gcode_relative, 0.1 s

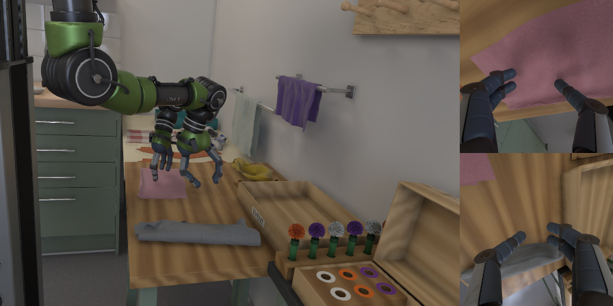R 387 0 101, 37 0 -93, 93 -7 37, 33, tips 0 -26 146, 12 25 147, -12 24 147. L 281 256 29, 1 14 -99, -43 -89 -13, 61, tips 0 38 145, 12 -40 146, -12 -40 146. Camera 199 -919 455, 25 93 -28, 97 -23 10

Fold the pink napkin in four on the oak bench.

T1 G91 G1 X-2.5 Y6.6 Z-2.2 A-0.1 B1.0 C0.2 S32.9
T2 G91 G1 X2.5 Y4.4 Z0.1 A-0.1 B-0.3 C-3.2 S60.7
T2 M100 (thumb) 0.0 1.6 -0.3
T2 M100 (index) 0.0 2.2 -0.3
T2 M100 (middle) 0.0 2.5 -0.3
